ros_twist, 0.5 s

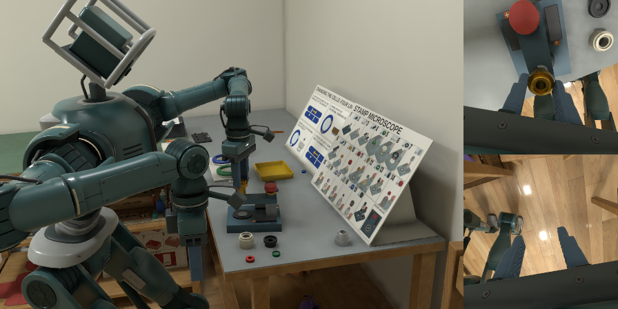R 342 -321 149, 0 -1 -100, 31 -95 1, 47. L 350 123 130, 0 0 -100, -31 -95 0, 35. Base. Camera 566 -1007 616, -19 92 -33, 98 19 -5

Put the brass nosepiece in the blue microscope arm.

right_twist: {linear: {x: 0.000, y: 0.000, z: 0.000}, angular: {x: 0.00, y: 0.00, z: 0.00}}
right_gripper: {position: 0.047}
left_twist: {linear: {x: -0.002, y: 0.001, z: -0.021}, angular: {x: 0.00, y: 0.00, z: 0.00}}
left_gripper: {position: 0.026}
cmd_vel: {linear: {x: 0.000, y: 0.000}, angular: {z: 0.000}}
